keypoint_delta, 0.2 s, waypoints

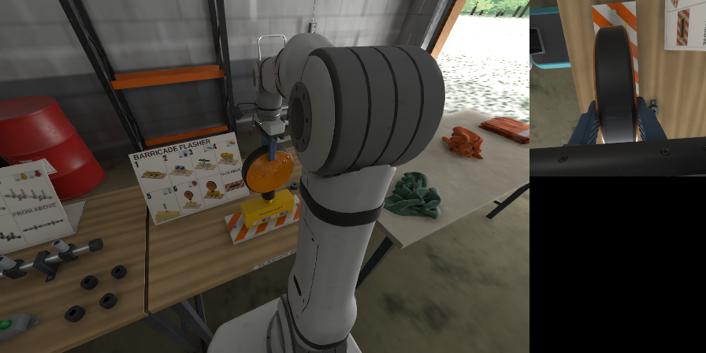R 12 361 524, 1 100 -1, -40 1 92, 40. Base. Camera 1559, 0 66 75, 100 0 0

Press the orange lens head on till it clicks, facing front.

R500508500496500509504500491 B500500500
